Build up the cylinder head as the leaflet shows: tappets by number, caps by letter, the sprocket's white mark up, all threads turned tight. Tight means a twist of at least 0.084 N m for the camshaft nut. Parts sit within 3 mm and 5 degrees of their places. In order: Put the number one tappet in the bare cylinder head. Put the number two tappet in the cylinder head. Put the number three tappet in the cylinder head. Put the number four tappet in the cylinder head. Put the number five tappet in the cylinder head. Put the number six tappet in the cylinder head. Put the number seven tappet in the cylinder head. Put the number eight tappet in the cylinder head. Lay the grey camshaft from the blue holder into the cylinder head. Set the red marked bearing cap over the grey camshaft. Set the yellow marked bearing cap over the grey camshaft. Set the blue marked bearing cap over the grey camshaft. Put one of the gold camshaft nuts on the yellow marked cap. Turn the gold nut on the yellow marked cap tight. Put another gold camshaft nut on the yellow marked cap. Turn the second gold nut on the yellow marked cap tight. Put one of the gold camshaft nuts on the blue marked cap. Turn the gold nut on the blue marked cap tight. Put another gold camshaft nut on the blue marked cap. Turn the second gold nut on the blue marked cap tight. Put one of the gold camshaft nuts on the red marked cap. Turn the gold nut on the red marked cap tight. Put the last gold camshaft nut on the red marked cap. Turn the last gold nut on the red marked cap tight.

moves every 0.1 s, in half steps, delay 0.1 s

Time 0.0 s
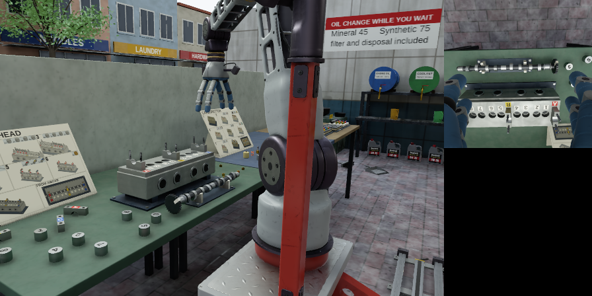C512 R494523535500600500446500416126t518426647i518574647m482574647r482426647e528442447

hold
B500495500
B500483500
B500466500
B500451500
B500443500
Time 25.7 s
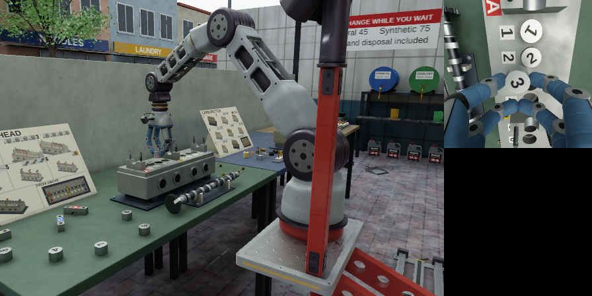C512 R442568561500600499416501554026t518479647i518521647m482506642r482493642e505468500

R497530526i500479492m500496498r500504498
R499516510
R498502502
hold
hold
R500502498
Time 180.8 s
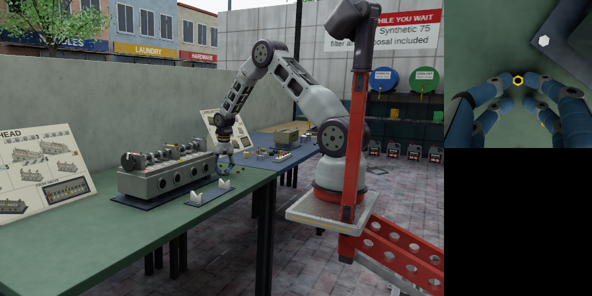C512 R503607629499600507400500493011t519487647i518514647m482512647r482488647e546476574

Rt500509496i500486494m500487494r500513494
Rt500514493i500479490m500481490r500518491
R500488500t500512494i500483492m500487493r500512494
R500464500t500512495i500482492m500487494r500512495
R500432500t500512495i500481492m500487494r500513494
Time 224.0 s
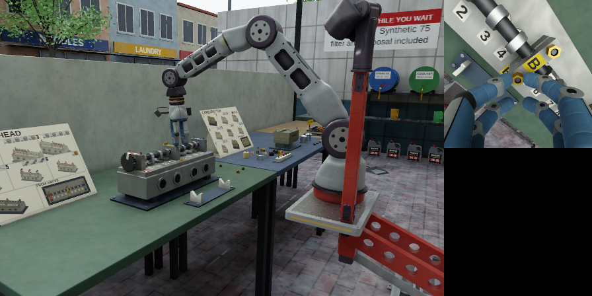C512 R459562573507600502469500595010t518487648i518514647m482512647r482488647e535462538

Ri500500499m500495500r500506500
Rm500494500r500506500
Rt500502499i500498499m500499499r500501499
Rt500511496i500485495m500487494r500512494
Rt500520491i500473487m500476485r500524485
Rt500525487i500465480m500469479r500532479
hold
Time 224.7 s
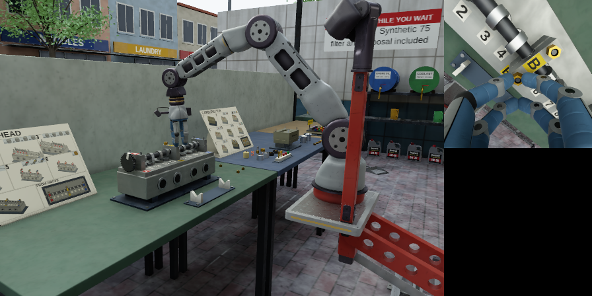C512 R459562573507600502469500595006t518489646i518512646m482505645r482495645e535462538

Rt500524486r500530480
Ri500467480
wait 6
R502498498500518500500
R502498496500534500500
R502498496500536500500
R502498498500528500500
hold
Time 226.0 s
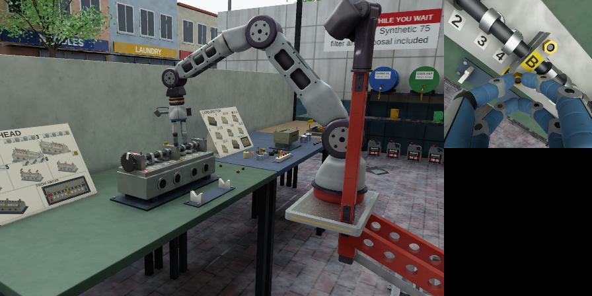C512 R459562572507600501488500599007t517489646i518512646m482505645r482495645e535462538

R502498500500506500500
hold
hold
R500500498500524500500
R500500496500544500500
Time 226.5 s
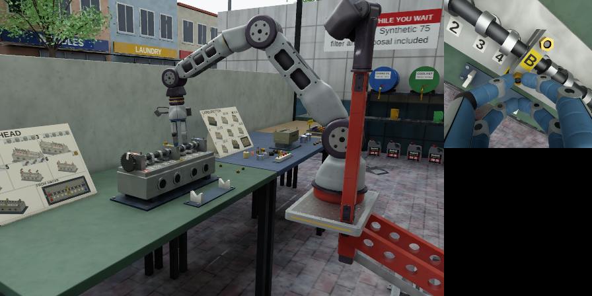C512 R459562572507600500493500600007t517489646i518512646m482505645r482495645e535462538

R502500496500538500500
hold
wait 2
Rt501513495i499482492m500484492r500516492
Rt500501500i500499500m500499500r500501500
Rt500499500i500501500m500501500r500499500
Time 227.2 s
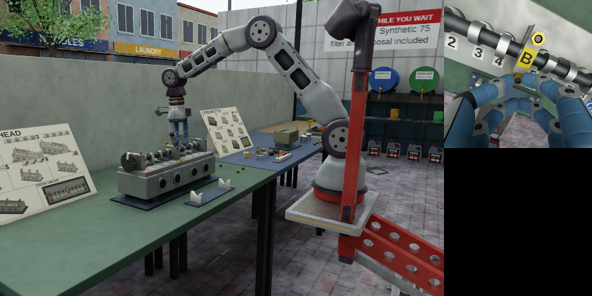C512 R459562571507600499513500599007t517488647i518512646m482505645r482495645e535462538

hold
R500500500t500500499i500500499m500500499r500500499
Rt500500499i500501499m500500499r500500499
Rt500496499i500505500m500504500r500496500
Rt501494500i500507501m500509501r500490501
Rt501494500i500505501m500510501
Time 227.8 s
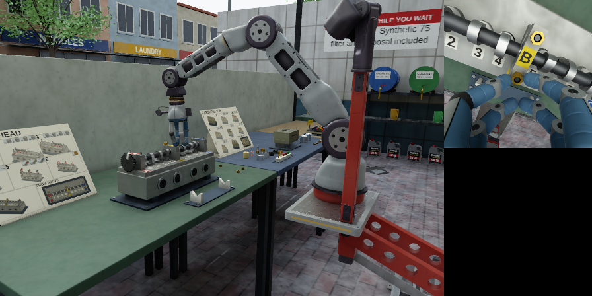C512 R459562572507600499513500599018t517483646i518517646m482510645r482490646e535462538

Rt501498500i500502500r500492501
R500492504t501501500i500499500
R503478508500498500500i500499500
R511470523500490500500
R523474546500480500500
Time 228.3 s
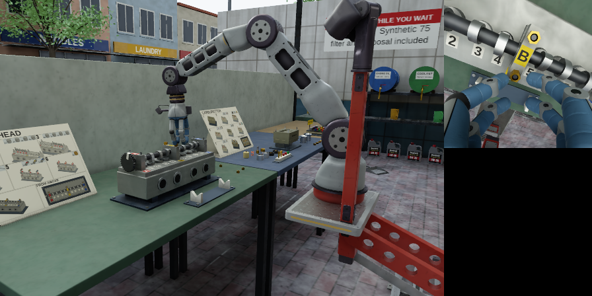C512 R460559573507600499511500599021t519481646i518519647m482518646r482482647e537462538

R536482575500470500500
R547486600500462500500m500501500
R552492613500458500500
R557496621500454500500
R557498621500452500500
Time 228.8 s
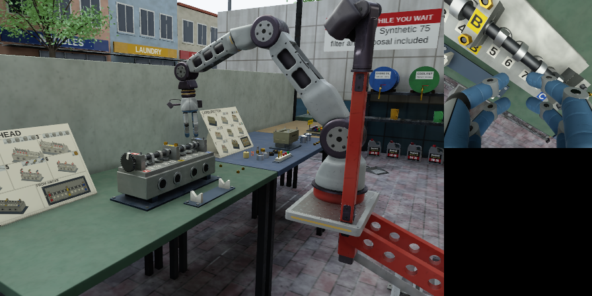C512 R471555598507600501479500598021t519482646i518518647m482518646r482482647e542461548

R557496623500452500500
R557498621500454500500
R557502621502454500500
R555512619502454500500
R553528615500454500500
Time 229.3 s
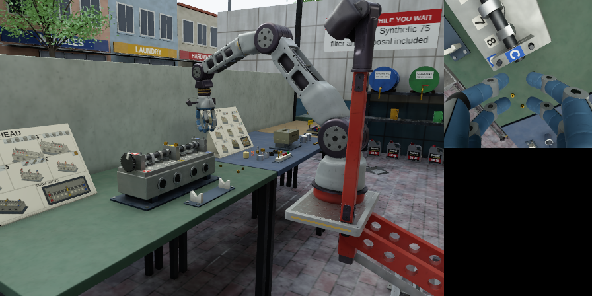C512 R486556628506600504442500581021t519482646i518518647m482519646r482482647e547466562

R547552600500460500500
R538576576502470500500
R523598550502480500500
R513618527
R505626510500496500500
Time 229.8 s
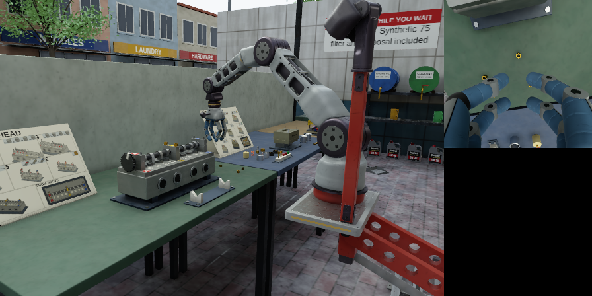C512 R494576646505600505425500566021t519482646i518518647m482519646r482482647e547477575

R500624502
R500606500
R500584498
R500552498
hold
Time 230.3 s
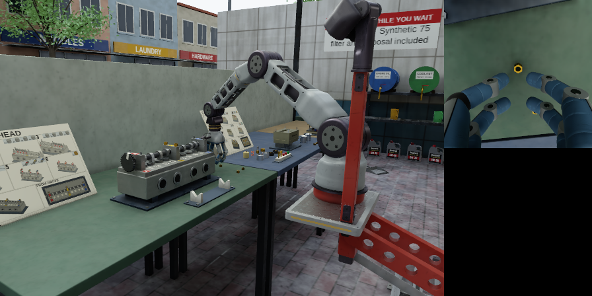C512 R494600646505600505424500565021t519482646i518518647m482519646r482482647e542487580

R500504500
hold
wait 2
R500514500500504500500
R500526500500506500500t500501500i500498500m500499500r500502500
R500536500500506500500t500504500i500495500m500496500r500505500
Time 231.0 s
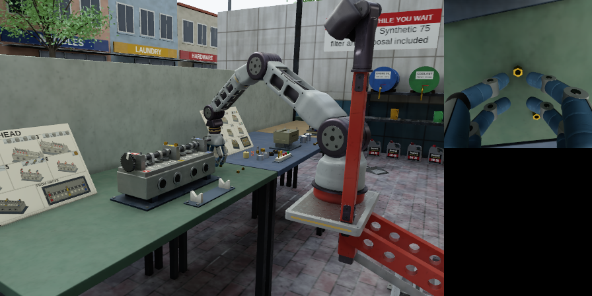C512 R494602646505600505425500567021t519482646i518518647m482519646r482482647e541489581

R500530500
R500520500t500504500i500495500m500496500r500505500
Rt500504500i500495500m500496500r500505500
Rt500504500m500496500
Rt500499500i500500499m500496500
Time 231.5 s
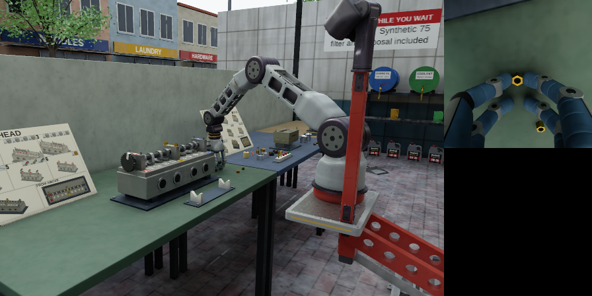C512 R494607646505600505427500568011t519486647i518513647m482513646r482488647e541491582

Rt500505497i500491496m500493497r500508496
R500488500t500511495i500483492m500486494r500515493
R500464500t500516493i500477489m500482490r500520489
R500434500500498500500
R500410498500496500500t500515493m500485492
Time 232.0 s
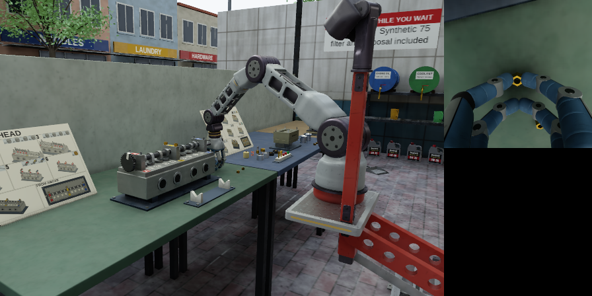C512 R494603646505600505426500568007t519488646i518511646m482507644r482496644e542487580

R497396492500482500500
R492390483500460500500t500515493
R487398471500434500500
R482410462500412500500
R479430456500398500500
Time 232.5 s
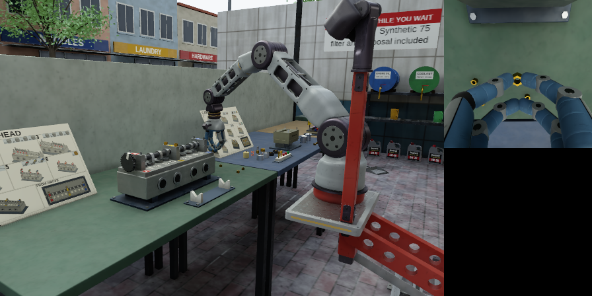C512 R492578642502600507408500540007t519488646i518511646m482506644r482496644e547473571

R479446454498392498500
R477458454498392498500
R479466454498392500500
R479470454500390502500
R479472454500390500500
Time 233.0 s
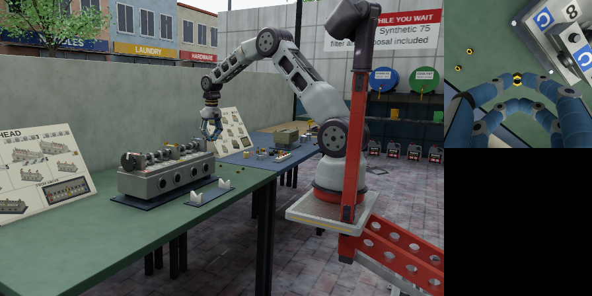C512 R487565630497600506413500451007t519488646i518511646m482506644r482496644e549465562

R477472454500390500500
R477472454498392500500
R477474454498390500500
R477476456498390500500
R479480456500394500500
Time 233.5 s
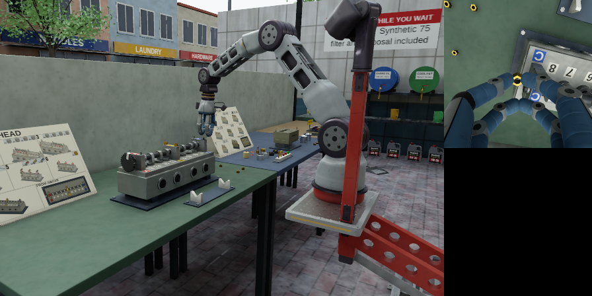C512 R481559619493600501489500401007t519488646i518511646m482506644r482496644e549461557

R480488460500404500500
R484500465498420500500
R487512477498444500500
R495514487500466500500
hold
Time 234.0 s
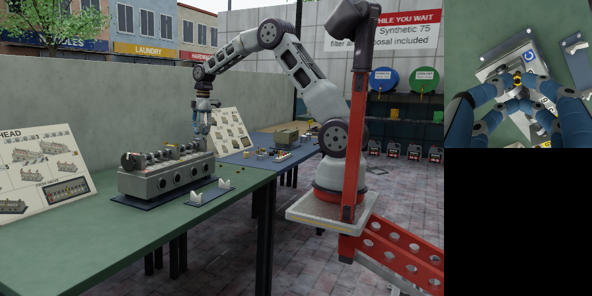C512 R477558610494600496554500416007t519488646i518511646m482506644r482496644e547461554

R500502500
hold
hold
R500504500500500502500
R500510502502500502500
R502510502
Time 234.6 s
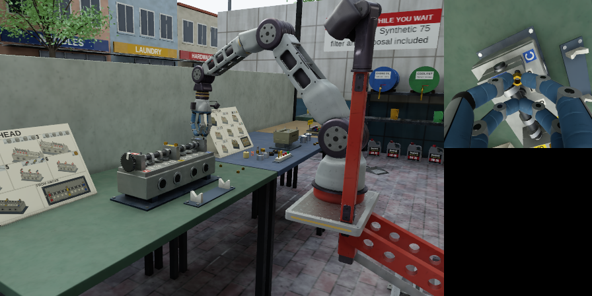C512 R477559610494600496557500418007t519488646i518511646m482506644r482496644e547461554

R500508500
R500506500
R498508502500508500500
R497506506500546500500
R493504513502590500500
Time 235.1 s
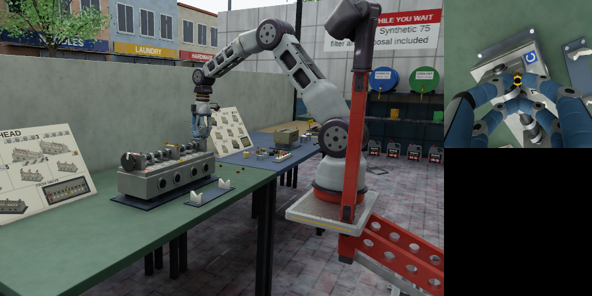C512 R477561610494600497554501416007t519488646i518512646m482506644r482496644e547462555

R496504517502616500500
R498504516500622500500
R502502516500622500500
R504504516500622500500
R508502515502622500500
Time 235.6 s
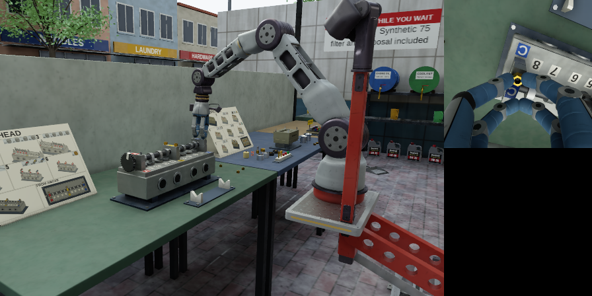C512 R477561614494600504460501409007t519488646i518511646m482506644r482496644e547462555

R509502513502622500500
R511502511502622500500
R513504507500622500500
R515502504500622500500
R516502500500622500500
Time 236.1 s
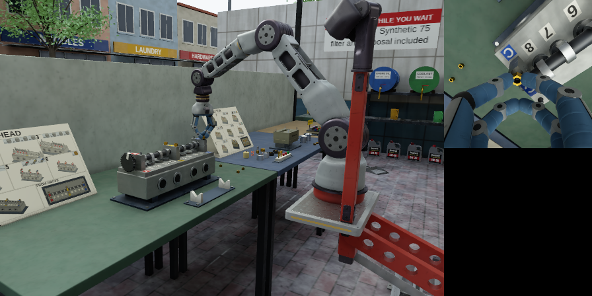C512 R480561617501600507401501489007t519488646i518511646m482506644r482496644e546463555

R516502496502622500500
R513502495502622500500
R511502491500622500500
R509504489500622500500
R507502487500622500500
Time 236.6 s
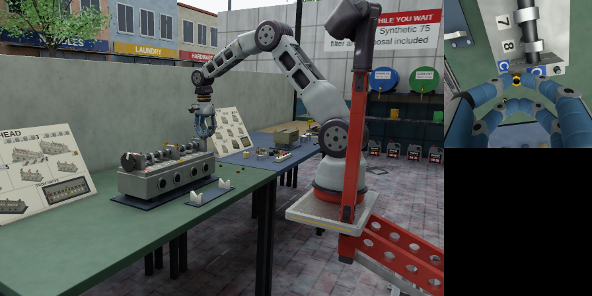C512 R484561615506600503441501581007t518487646i518510646m482506644r482496644e546463556

R504502485500622500500i500480491
R500502484500622500500
R496502484500622498500
R492502485500622498500
R491504487500622500500
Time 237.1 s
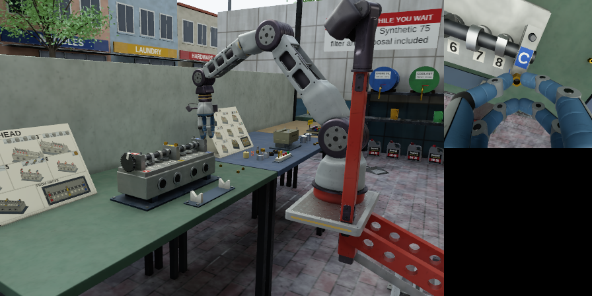C512 R484561611506600496540501592007t518487646i518511646m482506644r482496644e547463556

R487502487502622500500
R485502492500622500500
R483504494500622500500
R484504498500622500500
R482502500500622500500
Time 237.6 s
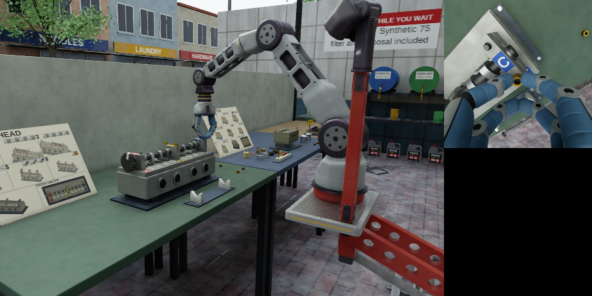C512 R481561608500600493599501511007t518488646i518511646m482506644r482496644e547462555

R482502504500614500500
R488502503500574500500
R494504503500532500500
hold
hold
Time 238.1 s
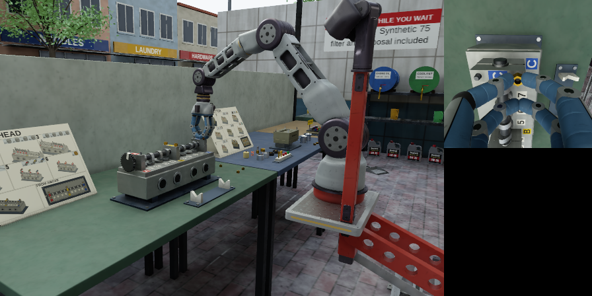C512 R478561609496600495585501448007t518488646i518512646m482506644r482496644e547462555

Rt500515493i500478489
R502502500500474500500t500508497i500488496m500492497r500508497
R508502497498430498500t500499500i500499500m500499500r500501500
R514502497498394498500i500501500m500501500r500499500
R516502498498378500500t500499500
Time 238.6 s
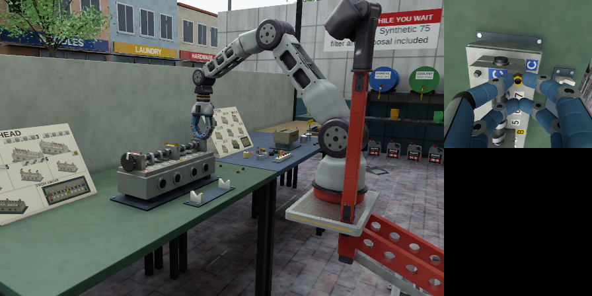C512 R479561608498600494597500474010t518487646i518513647m482507644r482495644e547462555

R516500500498378500500i500500499m500501499r500499499
R515500504500378500500t500499499i500500499
R515500508500380500500t500497500i500502500m500503500r500497500
R513500511500380500500i500502499m500502500
R510500515500380500500t500499500i500502500m500503500
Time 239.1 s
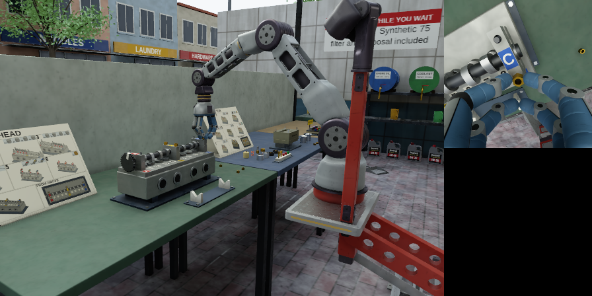C512 R483562609505600495571500571015t518485646i518515647m482510644r482492644e547462555

R506500515498380500500i500502500m500504501r500494501
R504500518498380500500t500499500m500505502r500493502
R500500516500380500500t500499501m500505502r500493502
R498500516500380500500
R494500515500380500500m500502501
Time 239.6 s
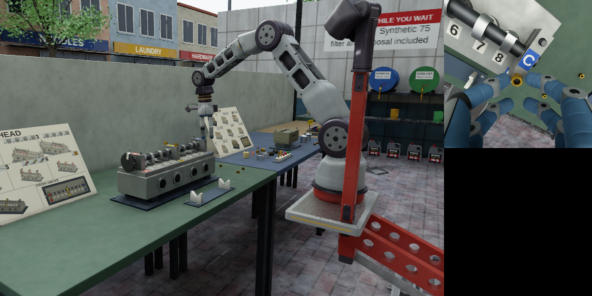C512 R485561614507600502475500597018t518483646i518517646m482515646r482485646e547462555

R489500513498380500500r500498501
R487498511498380500500m500501501
R485500510500380500500
R485500506500380502500
R484500500500380500500
